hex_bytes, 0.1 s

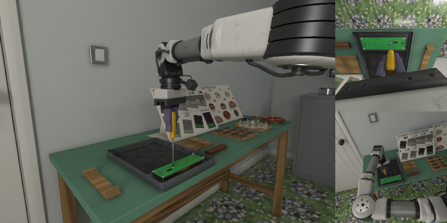R 10 142 573, 0 100 0, -57 0 -82, 19. Base. Camera 299, 0 16 99, 100 2 0

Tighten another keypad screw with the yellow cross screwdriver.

800800800800800800EA3800800800
